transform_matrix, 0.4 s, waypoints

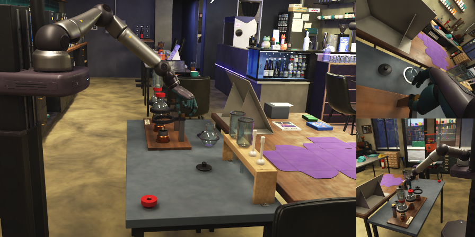R 534 353 151, 0 0 -100, 100 -10 0, 37, tips 12 18 125, 24 70 125, 6 70 125, -10 40 66, -21 40 59. Base. Camera 597 -1229 544, -6 96 -26, 100 7 3
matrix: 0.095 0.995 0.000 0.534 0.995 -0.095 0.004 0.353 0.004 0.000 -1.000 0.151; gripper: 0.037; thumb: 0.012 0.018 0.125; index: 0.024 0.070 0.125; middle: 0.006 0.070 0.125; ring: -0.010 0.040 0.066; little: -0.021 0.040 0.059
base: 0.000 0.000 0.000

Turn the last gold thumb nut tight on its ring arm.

matrix: 0.098 0.995 0.006 0.498 0.995 -0.098 -0.001 0.329 -0.001 0.006 -1.000 0.150; gripper: 0.031; thumb: 0.015 0.024 0.124; index: 0.024 0.069 0.125
base: 0.000 0.000 -0.001
